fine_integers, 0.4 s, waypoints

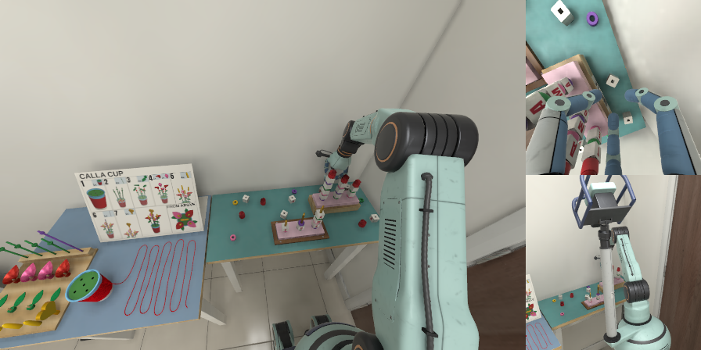R 573 -186 932, 12 6 -99, 61 -79 3, 39, tips 0 -27 146, 24 14 147, -24 14 147. Base. Camera 53 199 1523, 69 -9 -72, -13 -99 0
57314,-18632,93178,-29523,-10016,-2088,3913,0,-2737,14649,2386,1401,14651,-2391,1390,14659,0,0,0

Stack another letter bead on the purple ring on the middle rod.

58184,-18126,82405,-28635,-10648,-2048,3878,0,-2708,14648,2389,1412,14645,-2405,1390,14654,-20,-17,-1
